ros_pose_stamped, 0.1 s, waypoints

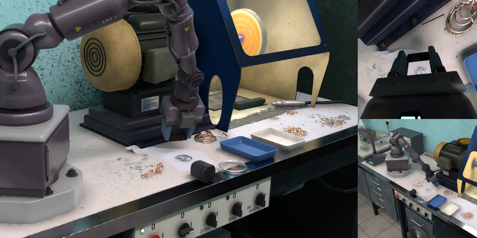R 297 324 51, -17 40 -90, 93 38 0, 48. Camera 359 -1096 528, -4 95 -30, 100 5 3
pose: {position: {x: 0.2975, y: 0.3245, z: 0.0515}, orientation: {x: -0.545, y: -0.808, z: -0.124, w: 0.187}}
gripper: {position: 0.0478}

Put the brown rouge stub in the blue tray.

pose: {position: {x: 0.3505, y: 0.3200, z: 0.0570}, orientation: {x: -0.684, y: -0.694, z: -0.157, w: 0.162}}
gripper: {position: 0.0430}
